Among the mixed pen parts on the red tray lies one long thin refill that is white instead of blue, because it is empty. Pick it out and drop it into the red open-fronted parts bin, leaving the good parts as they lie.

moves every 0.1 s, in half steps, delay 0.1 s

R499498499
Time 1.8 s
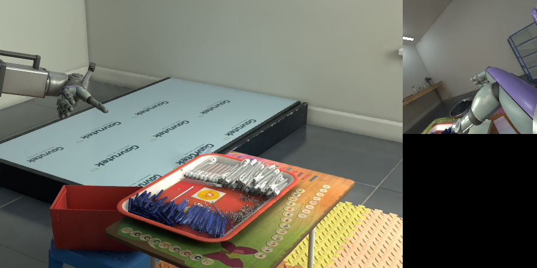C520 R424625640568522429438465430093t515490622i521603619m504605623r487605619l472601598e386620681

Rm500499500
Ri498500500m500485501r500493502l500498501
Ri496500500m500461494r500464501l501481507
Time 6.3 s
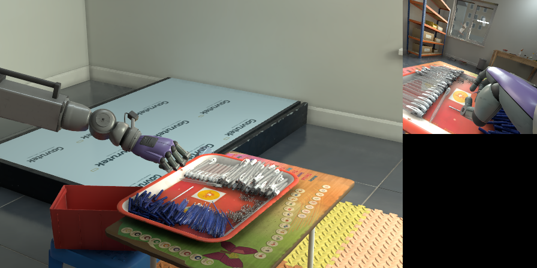C520 R487661618550586514578463449002t518532604i518563605m506536587r491531579l482532570e415623622

R513508499489508508500
hold
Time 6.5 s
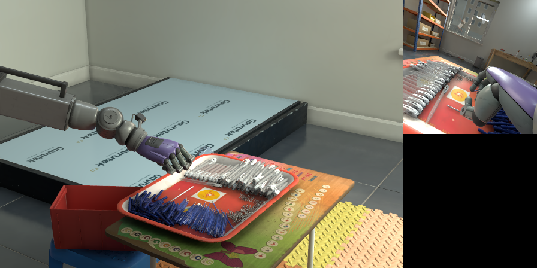C520 R489663618547588508577463448002t518532604i518563605m506536587r491531579l482532570e418623624

R499498499
hold
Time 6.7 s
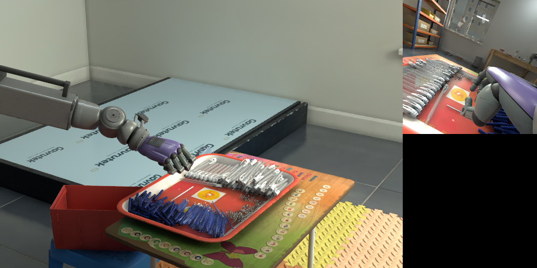C520 R489663617547588508577463448002t518532604i518563605m506536587r491531579l482532570e418623624

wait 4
R499496499
hold
hold
R499498499
R496508493503498509500
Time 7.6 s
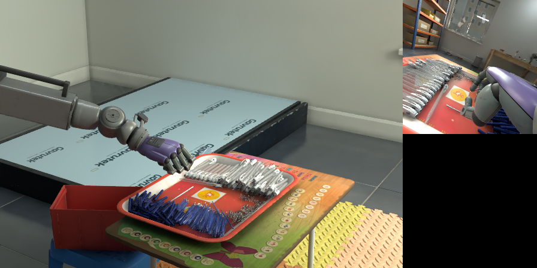C520 R489663617547588508577463448002t518532604i518563605m506536587r491531579l482532570e418623624

R495518486505496517500
R496526484508496526500
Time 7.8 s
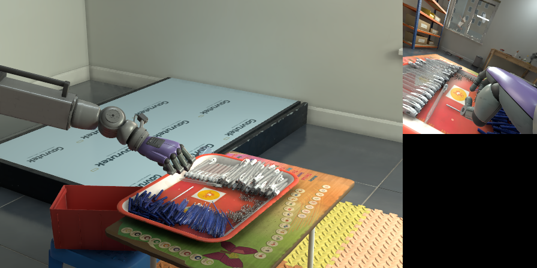C520 R488663617545589508578465448002t518532604i518563605m506536587r491531579l482532570e418623623

R497530489511496531500
R500532492511494534500
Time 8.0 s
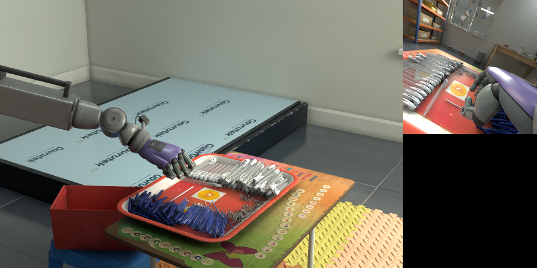C520 R488667615535593512582476448002t518532604i518563605m506536587r491531579l482532570e422622619

R500534494511494534500
R503534497509494527500
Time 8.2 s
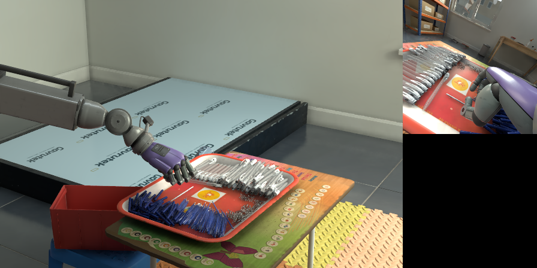C520 R487671614524596516585487449002t518532604i518563605m506536587r491531579l482532570e427621617

R501530499508496520500
R500524497
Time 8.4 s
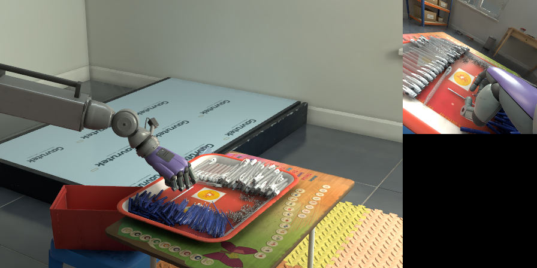C520 R487674615515597520587497450002t518532604i518563605m506536587r491531579l482532570e430622615

R499516499
R499512499
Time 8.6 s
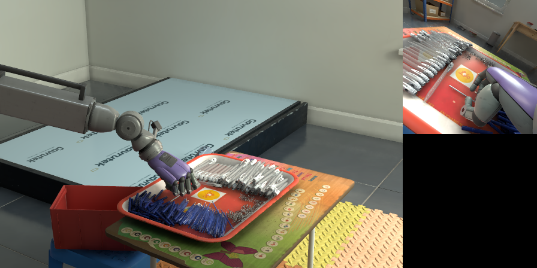C520 R487677614512597521587500451002t518532604i518563605m506536587r491531579l482532570e431623615

R500510500
hold
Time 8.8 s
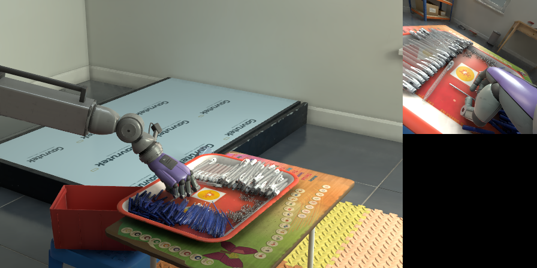C520 R487678614512597521587500451002t518532604i518563604m506536587r491531579l482532570e431624615

hold
Rt500501500i500499500
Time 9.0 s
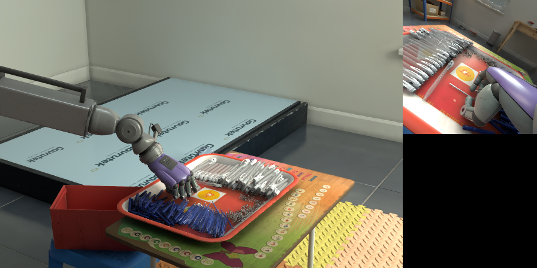C520 R487678614512597521587500451002t518533603i518563604m506536587r491531579l482532570e431624615

Rt500505501i501496500
hold
Ri500496500
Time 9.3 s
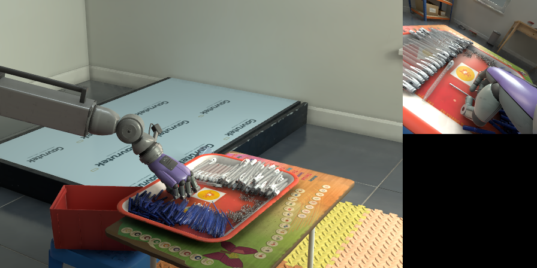C520 R487678614512597521587500451000t518536603i519560604m506536587r491531579l482532570e431624615

Ri500496499
Rt499501501i500496499
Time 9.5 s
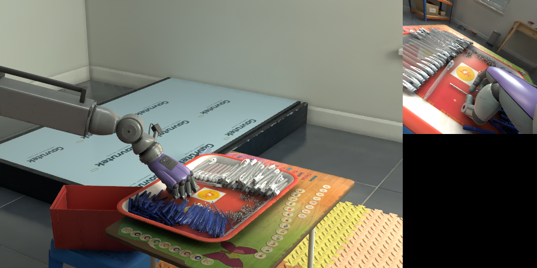C520 R487678615512597521587500451000t518538603i519558604m506536587r491531579l482532570e431624615

Rt499502501i501496499
Rt499502501i500496499
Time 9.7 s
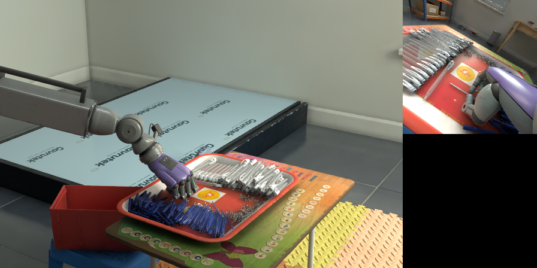C520 R487678615512597521587500451000t518539603i519555603m506536587r491531579l482532570e431624615

Rt499503501i500497499
hold
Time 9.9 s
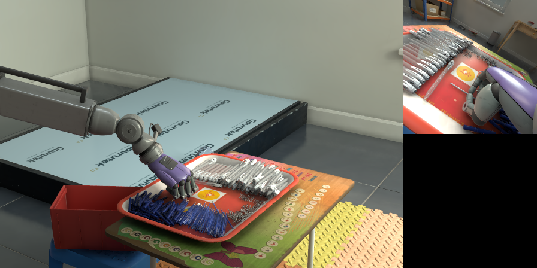C520 R487678615512597521587500451000t518540603i520553603m506536587r491531579l482532570e431624615

R499502499t499502501
Rt500502501
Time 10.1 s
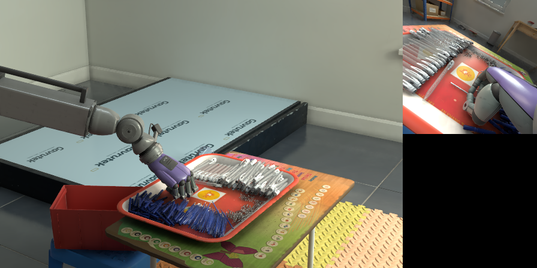C520 R487678615512597521587500451000t518541603i520553603m506536587r491531579l482532570e431624615

hold
Rt499502501
